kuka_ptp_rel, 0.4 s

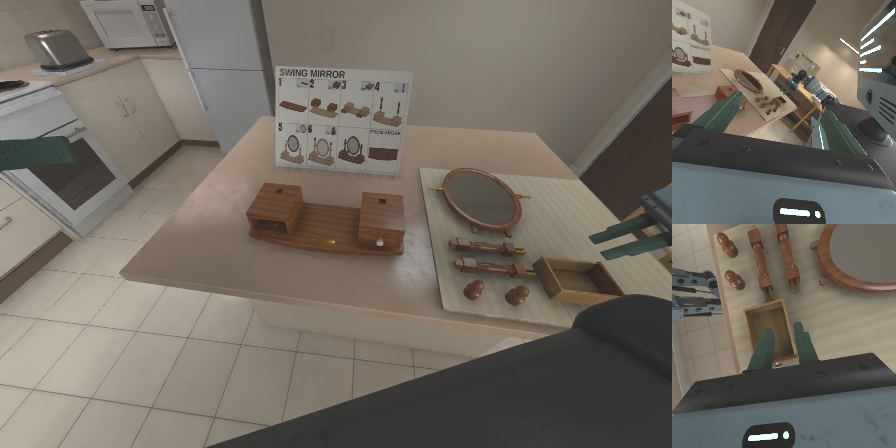R joints 120 110 -94 94 -58 87 -80, 310 -581 104, 24 51 -82, 90 -43 0, 28. L joints 66 45 1 134 -63 64 14, 347 152 375, 14 -99 -7, -92 -16 37, 110. Torso joints 438. Base. Camera 174 -20 450, 67 -17 -72, -25 -97 0

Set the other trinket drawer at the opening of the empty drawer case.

R: PTP_REL {A1 0.01, A2 -1.01, A3 -1.03, A4 -5.40, A5 0.39, A6 2.05, A7 -5.70}
